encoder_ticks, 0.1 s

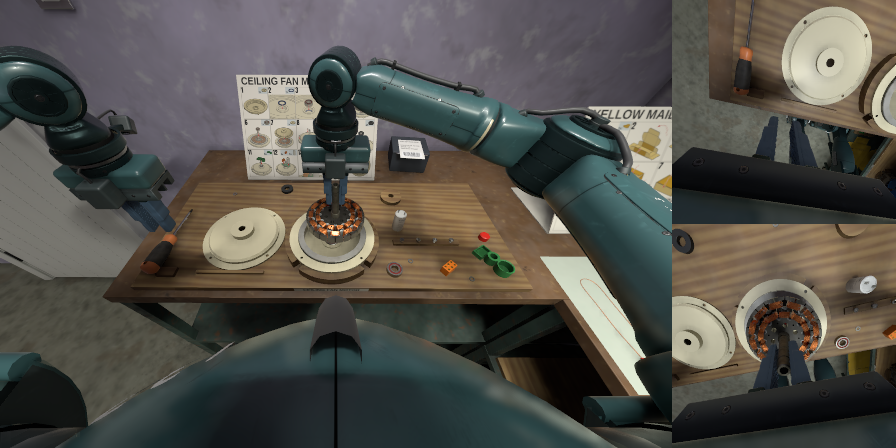R joints 88 13 -77 88 88 -102 76, 451 1 161, 0 0 -100, -1 -100 0, 15. L joints 126 71 -116 122 103 -91 49, 367 304 176, 1 0 -100, 0 -100 0, 18. Torso joints 386. Base. Head 0 48. Camera 109 0 461, 67 0 -74, 0 -100 0
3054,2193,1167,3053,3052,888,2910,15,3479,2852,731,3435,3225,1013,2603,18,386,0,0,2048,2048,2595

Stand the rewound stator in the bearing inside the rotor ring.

3056,2185,1159,3063,3057,894,2929,0,3485,2852,734,3435,3231,1006,2603,18,381,0,0,2048,2047,2594
